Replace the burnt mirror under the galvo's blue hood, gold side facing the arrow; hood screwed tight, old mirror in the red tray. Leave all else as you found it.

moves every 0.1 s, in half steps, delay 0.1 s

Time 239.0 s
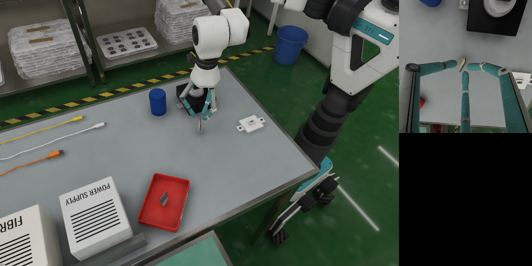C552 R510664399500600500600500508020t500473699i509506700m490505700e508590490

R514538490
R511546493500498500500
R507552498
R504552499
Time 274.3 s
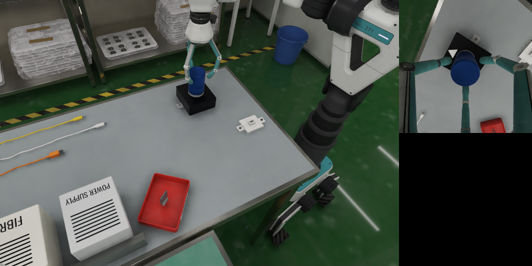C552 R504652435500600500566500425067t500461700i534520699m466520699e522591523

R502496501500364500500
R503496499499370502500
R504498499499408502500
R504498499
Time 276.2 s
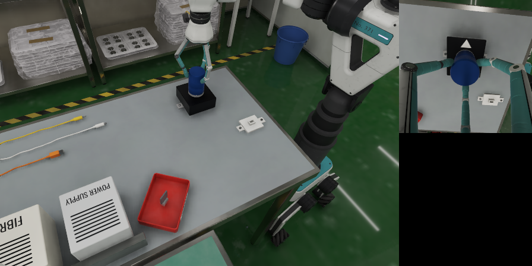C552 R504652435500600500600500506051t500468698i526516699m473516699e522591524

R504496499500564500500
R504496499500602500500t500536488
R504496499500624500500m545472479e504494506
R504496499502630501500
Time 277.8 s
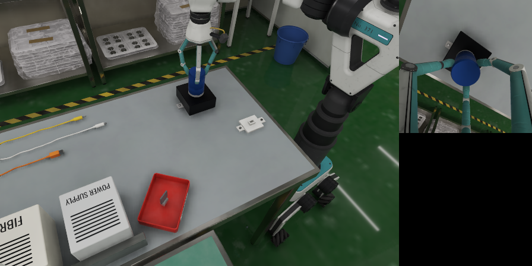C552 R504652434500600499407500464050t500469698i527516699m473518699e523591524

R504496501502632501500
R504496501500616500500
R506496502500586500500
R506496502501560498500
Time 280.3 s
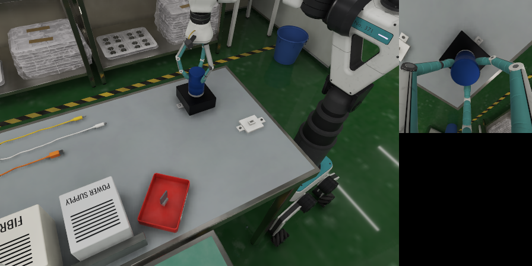C552 R504652435500600500436500577050t500468698i528514699m475519699e523591524

Ri447488478m536457478
hold
Rt500519496i470490491m523476491
Rt500502500i497499500m502498500
Rt500499500i500501500m499500500
R504498499500502500500t500499500i500501500m498500500
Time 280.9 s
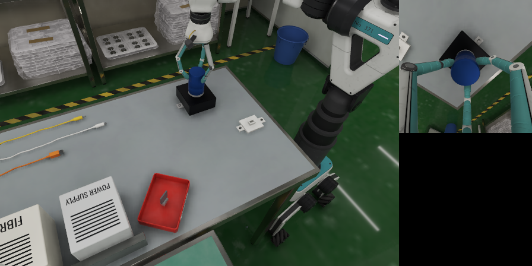C552 R504652435500600500437500577054t500467699i530514699m474521699e523591524

R504492501500500500500t500498500i500501500m498500500
R502480501t500498500i500501500m498500500
R502460501500496500500t500492500i506506500m492502500
R503436499500492500500t500486500i513510499m487504500
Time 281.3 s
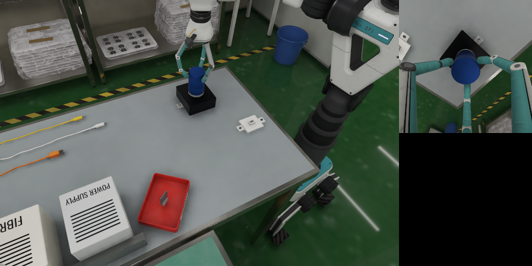C552 R504650435500600500436500577061t500463699i533516699m470521699e523590524

R504422499500484500500t500482501i515511500m484506500
R504418499500472500500t500482501i515510500m483507500
R504424501500462500500t500483500i513508500m484508500
R504428499500456500500t500483500i514508500m484508500
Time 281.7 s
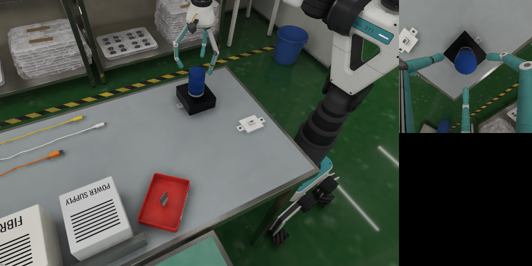C552 R504637435500600499426500567107t500439699i552530699m449530699e522587522

R504432499502456501500t500483500i514508500m485508500
R503430499502456501500t500484500i515509500m485508500
R502432501502460501500t500484500i515509500m485509500
R502440501501468498500t500484500i515509500m485509500
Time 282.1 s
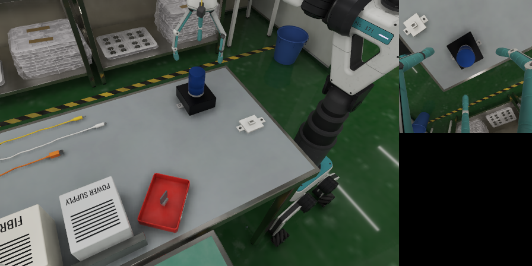C552 R504625435500600500411500546153t500416699i571541700m429541700e521584519

R504454499500478500500t500487500i512507500m488507500e500482494
R504474499
hold
hold
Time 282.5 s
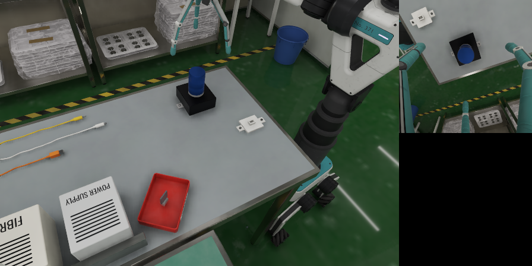C552 R504620435500600500407500537175t500403699i583548700m417548700e520581518

hold
R503496499
hold
hold
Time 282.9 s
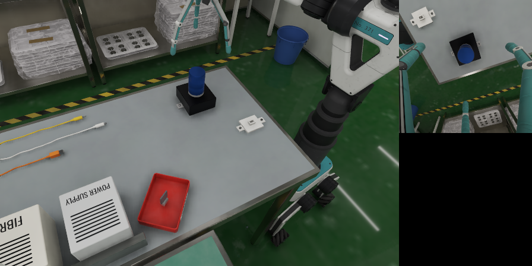C552 R504620435500600500407500537175t500403699i583548700m417548700e520581518

hold
hold
hold
hold
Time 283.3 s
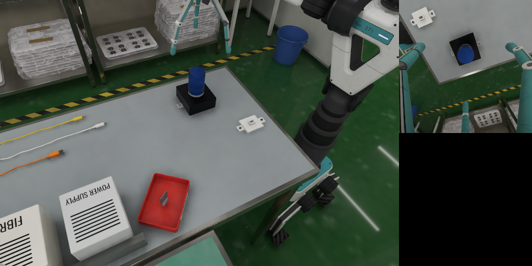C552 R504620435500600500407500537175t500403699i583548700m417548700e520581518

done
